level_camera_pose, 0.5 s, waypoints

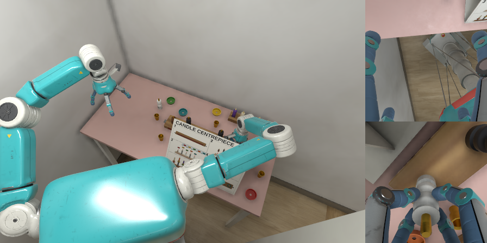R 305 1084 558, 0 100 0, 43 0 90, 24, tips 0 -19 122, 19 0 123, 0 19 123, -19 0 122. L -294 692 553, 0 100 0, 97 0 24, 126, tips 0 73 123, 73 0 123, 0 -73 123, -73 0 123. Base. Camera 1177, 0 84 54, 100 0 0
R576771389500600500543500590024t500500500i500500500m500500500r500500500 L426673388500600500597500524126t500500500i500500500m500500500r500500500 B500500500

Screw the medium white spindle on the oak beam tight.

R576771389500600500600500507009t500513493i479499488m500481490r520499489
